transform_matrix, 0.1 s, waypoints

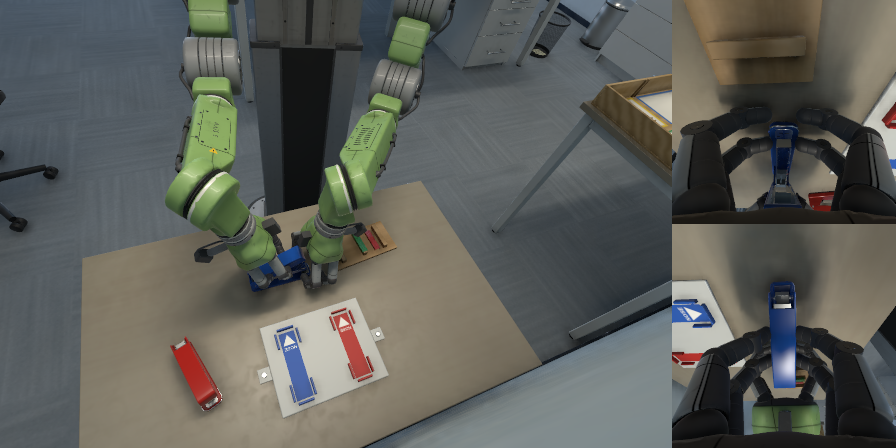R 451 -111 66, -7 33 -94, -98 -21 0, 21, tips 18 -19 145, 18 18 145, -18 18 145, -18 -19 145. L 436 -43 5, 6 -23 -97, 97 24 0, 23, tips 18 19 130, 18 -20 130, -18 -20 131, -18 20 131. Base. Camera 782 -106 669, -56 17 -81, 15 98 11
right matrix: 0.201 -0.977 -0.073 0.451 -0.918 -0.214 0.334 -0.111 -0.341 0.000 -0.940 0.066; gripper: 0.021; thumb: 0.018 -0.019 0.145; index: 0.018 0.018 0.145; middle: -0.018 0.018 0.145; ring: -0.018 -0.019 0.145
left matrix: -0.229 0.972 0.056 0.436 0.945 0.236 -0.226 -0.043 -0.233 0.001 -0.973 0.005; gripper: 0.023; thumb: 0.018 0.019 0.130; index: 0.018 -0.020 0.130; middle: -0.018 -0.020 0.131; ring: -0.018 0.020 0.131
base: 0.000 0.000 0.000

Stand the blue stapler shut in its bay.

right matrix: 0.212 -0.977 -0.030 0.450 -0.966 -0.214 0.142 -0.105 -0.145 -0.002 -0.989 0.056; gripper: 0.006; thumb: 0.018 0.012 0.128; index: 0.018 -0.025 0.118; middle: -0.018 -0.026 0.117; ring: -0.018 0.025 0.118
left matrix: -0.230 0.972 0.050 0.436 0.948 0.235 -0.215 -0.043 -0.221 -0.002 -0.975 0.001; thumb: 0.018 0.020 0.130; middle: -0.018 -0.024 0.133; ring: -0.018 0.024 0.133
